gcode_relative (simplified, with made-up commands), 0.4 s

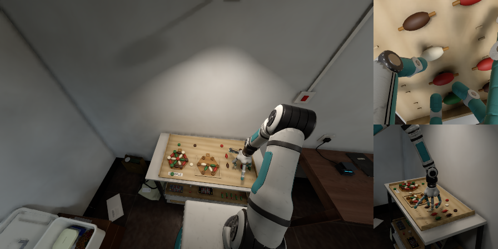R 514 -158 75, 0 0 -100, 22 -98 0, 48, tips 0 -32 146, 109 -35 133, 19 26 146, -18 26 147, -112 -36 129. Base. Camera 23 194 954, 70 7 -71, 10 -99 0

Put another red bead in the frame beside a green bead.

G91 G1 X1.9 Y-29.1 Z-11.4 A0.1 B-0.4 C-11.2 S47.7
M100 (index) 1.7 0.0 -1.7
